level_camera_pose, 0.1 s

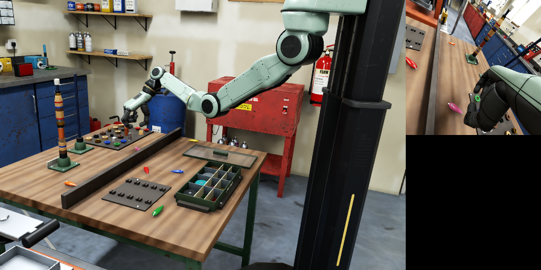R -279 455 1420, 0 100 0, -86 0 -51, 16, tips 22 32 128, 23 80 130, 8 53 90, -13 48 80. Base. Camera 562, 2 32 95, 100 -5 0
R430614605500600500414500449016t500500500i500500500m500500500r500500500 B500500500

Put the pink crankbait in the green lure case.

R430615605
